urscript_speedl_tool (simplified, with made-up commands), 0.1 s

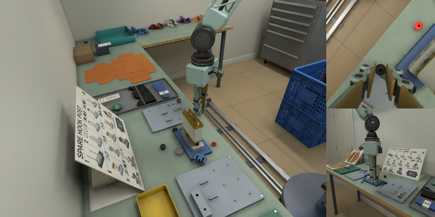R 125 572 712, -1 100 0, -60 0 -80, 23. Base. Camera 647, -5 61 79, 100 8 0

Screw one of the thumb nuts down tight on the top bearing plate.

speedl(in_tool([-0.004, 0.099, -0.212, -0.03, 0.01, -0.23]), a=5)
rq_move(255)
set_base([0.000, 0.000, 0.00])
